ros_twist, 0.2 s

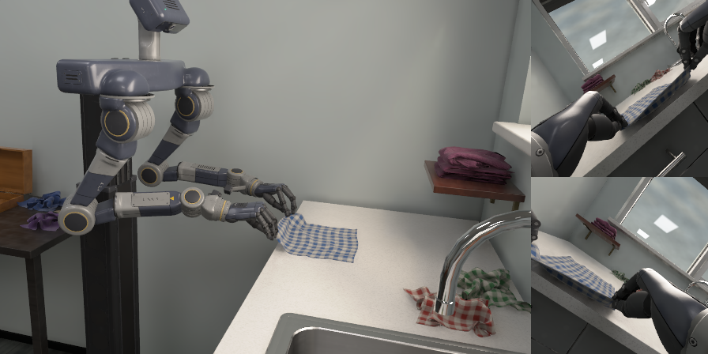R 423 -48 957, 65 14 -75, 74 8 66, 0, tips 17 44 125, 22 51 126, 8 49 126, -13 47 121, -28 49 110. L 421 170 945, 66 -26 -71, -67 22 -71, 0, tips 11 -53 121, 21 -48 125, 3 -59 126, -12 -50 120, -27 -49 109. Base. Camera 690 -1249 1442, -23 94 -25, 97 25 5

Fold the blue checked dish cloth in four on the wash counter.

right_twist: {linear: {x: 0.044, y: -0.005, z: 0.063}, angular: {x: 0.01, y: 0.19, z: 0.00}}
right_gripper: {position: 0.000}
right_thumb: {thumb_x: 0.000, thumb_y: 0.000, thumb_z: 0.000}
right_index: {index_x: 0.000, index_y: 0.000, index_z: 0.000}
right_middle: {middle_x: 0.000, middle_y: 0.000, middle_z: 0.000}
right_ring: {ring_x: 0.000, ring_y: 0.000, ring_z: 0.000}
right_little: {little_x: 0.000, little_y: 0.000, little_z: 0.000}
left_twist: {linear: {x: 0.042, y: -0.005, z: 0.084}, angular: {x: 0.00, y: 0.28, z: -0.01}}
left_gripper: {position: 0.000}
left_thumb: {thumb_x: 0.000, thumb_y: 0.000, thumb_z: 0.000}
left_index: {index_x: 0.000, index_y: 0.000, index_z: 0.000}
left_middle: {middle_x: 0.000, middle_y: 0.000, middle_z: 0.000}
left_ring: {ring_x: 0.000, ring_y: 0.000, ring_z: 0.000}
left_little: {little_x: 0.000, little_y: 0.000, little_z: 0.000}
cmd_vel: {linear: {x: 0.000, y: 0.000}, angular: {z: 0.00}}
